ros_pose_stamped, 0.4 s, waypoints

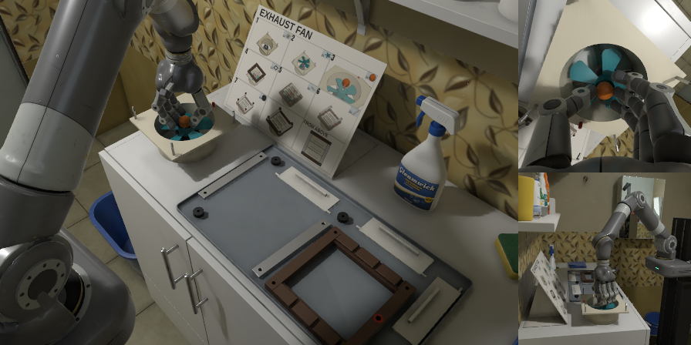R 592 289 87, -3 6 -100, -37 93 7, 25, tips 0 -25 175, 30 22 177, 0 24 178, -30 22 177. Camera 26 -464 809, 53 47 -71, 65 -76 -2
pose: {position: {x: 0.5916, y: 0.2886, z: 0.0867}, orientation: {x: 0.189, y: -0.981, z: -0.032, w: 0.009}}
gripper: {position: 0.0255}
thumb: {thumb_x: 0.0000, thumb_y: -0.0247, thumb_z: 0.1752}
index: {index_x: 0.0303, index_y: 0.0216, index_z: 0.1771}
middle: {middle_x: 0.0000, middle_y: 0.0241, middle_z: 0.1781}
ring: {ring_x: -0.0303, ring_y: 0.0218, ring_z: 0.1770}

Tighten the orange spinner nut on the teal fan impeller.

pose: {position: {x: 0.5896, y: 0.2896, z: 0.0876}, orientation: {x: -0.214, y: -0.976, z: -0.032, w: -0.007}}
gripper: {position: 0.0106}
thumb: {thumb_x: 0.0000, thumb_y: -0.0186, thumb_z: 0.1742}
index: {index_x: 0.0303, index_y: 0.0203, index_z: 0.1770}
middle: {middle_x: 0.0000, middle_y: 0.0189, middle_z: 0.1769}
ring: {ring_x: -0.0303, ring_y: 0.0209, ring_z: 0.1770}
